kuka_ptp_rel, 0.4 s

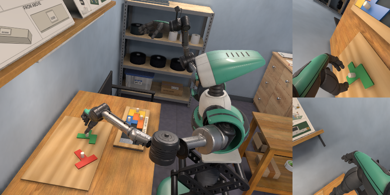R joints 100 72 -24 119 -107 93 -79, 457 -292 1324, 67 56 -49, 69 -72 11, 96, tips 15 -12 123, 21 106 124, 4 106 125, -13 107 122, -28 104 102. L joints 113 41 -104 82 110 -41 -54, 666 117 928, 44 7 -90, -19 98 -1, 40, tips 15 -19 124, 24 -74 125, 7 -74 125, -10 -40 66, -21 -39 59. Torso joints 184. Base. Camera 370 979 1684, 3 -85 -52, -99 -10 12

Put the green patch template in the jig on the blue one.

L: PTP_REL {A1 -2.68, A2 -0.16, A3 -0.17, A4 -0.11, A5 -1.37, A6 2.25, A7 -0.33}
L: GRIP(25.1)
L: SET_thumb({thumb_x 0.1, thumb_y -5.5, thumb_z 0.0})
L: SET_index({index_x 0.0, index_y 6.7, index_z 0.0})
L: SET_middle({middle_x 0.0, middle_y 5.4, middle_z 0.0})
